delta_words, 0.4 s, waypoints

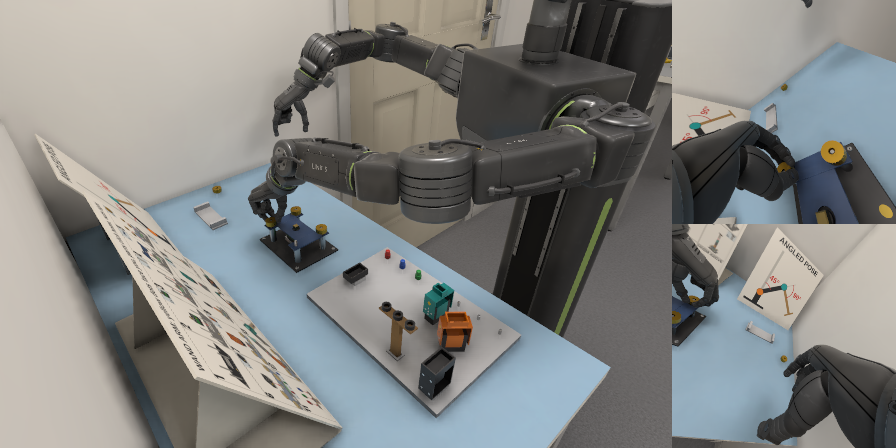R -132 406 1002, 0 100 0, -96 0 -29, 42, tips 13 2 105, 12 76 106, 5 37 62, -8 34 56, -18 33 50. L -156 504 749, 0 100 0, 82 0 -57, 8, tips 16 -31 102, 19 -47 104, 6 -57 106, -8 -34 50, -17 -33 45. Base. Camera 557, -2 57 82, 100 4 0

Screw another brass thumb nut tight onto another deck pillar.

R near 2 tipaway 0 open 1t499499500i500500500m500500500r500500500l500500500 L left 2 up 1 near 6 cw 21 close 8t494493498i499502500m499511496r500499498l500499498 B500500501
